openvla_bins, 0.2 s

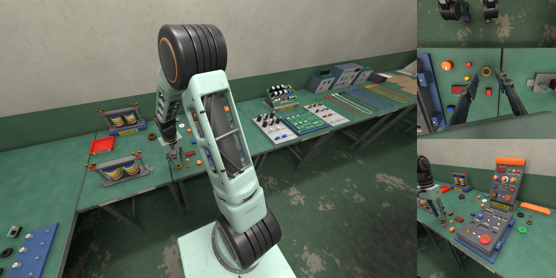R -171 120 750, 1 70 71, -82 42 -40, 46. Base. Camera 681, 0 -69 -72

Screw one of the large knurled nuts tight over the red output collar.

129 129 129 128 128 128 86 128 128 128
